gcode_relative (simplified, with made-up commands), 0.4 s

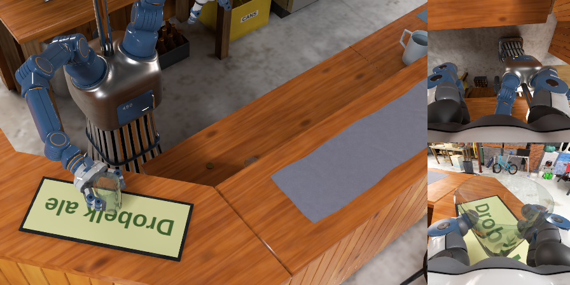R 740 -408 413, 94 25 -23, 26 -97 -1, 60, tips 0 -41 115, 15 41 117, -16 41 117. L 396 208 566, 0 0 -100, 0 -100 0, 115, tips 0 72 116, 15 -71 117, -15 -71 117. Camera 1545 -707 1755, -46 39 -80, 61 79 4

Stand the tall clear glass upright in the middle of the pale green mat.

T1 G91 G1 X2.0 Y-22.7 Z-29.8 A-0.1 B-0.3 C0.0 S45.0
